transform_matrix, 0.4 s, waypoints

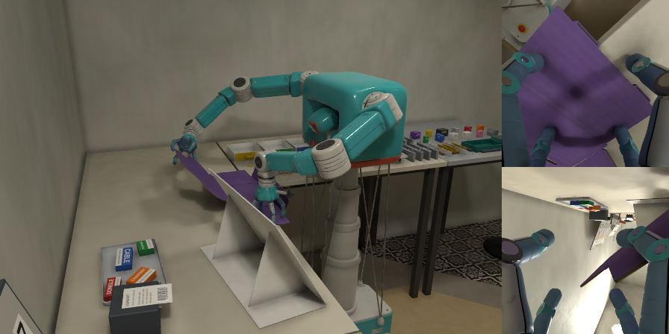R 636 -200 975, 40 87 -29, -59 49 64, 79, tips 0 -46 123, 46 0 123, 0 46 123, -46 0 123. L 405 166 835, 0 0 -100, -1 100 0, 101, tips 0 57 123, 58 0 123, 0 -58 123, -56 0 123. Base. Camera 888 1508 1538, -28 -90 -34, -95 31 -1
right matrix: -0.696 -0.593 0.404 0.636 0.089 0.487 0.869 -0.200 -0.712 0.641 -0.287 0.975; gripper: 0.079; thumb: 0.000 -0.046 0.123; index: 0.046 0.000 0.123; middle: 0.000 0.046 0.123; ring: -0.046 0.000 0.123
left matrix: -1.000 -0.014 0.003 0.405 -0.014 1.000 -0.004 0.166 -0.003 -0.004 -1.000 0.835; gripper: 0.101; thumb: 0.000 0.057 0.123; index: 0.058 0.000 0.123; middle: 0.000 -0.058 0.123; ring: -0.056 0.000 0.123
base: 0.000 0.000 0.000

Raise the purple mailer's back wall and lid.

right matrix: -0.633 -0.738 0.236 0.569 -0.114 0.390 0.914 -0.185 -0.766 0.551 -0.331 1.024; middle: 0.000 0.047 0.123
left matrix: -1.000 -0.017 -0.001 0.404 -0.017 1.000 0.010 0.167 0.000 0.010 -1.000 0.822; gripper: 0.104; index: 0.055 0.000 0.124; middle: 0.000 -0.060 0.123; ring: -0.060 0.000 0.123
